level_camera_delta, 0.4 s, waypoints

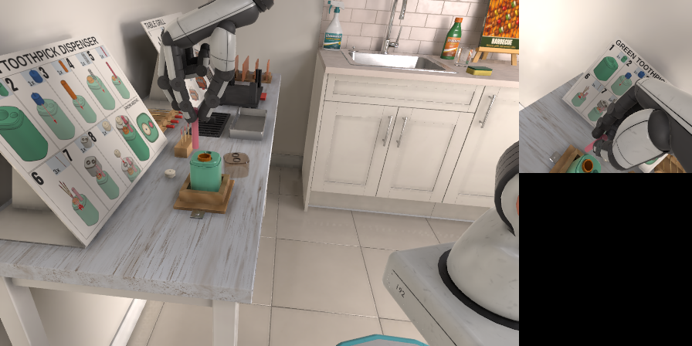R -97 194 565, -7 100 -2, -99 -7 -10, 1, tips 21 53 176, 34 73 178, 9 76 178, -14 59 85, -31 57 77. Camera 1208, 3 48 88, 100 -6 0

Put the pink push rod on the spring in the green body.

R513497552501501500499t500505498i500497499m500497499r500500500l501500501
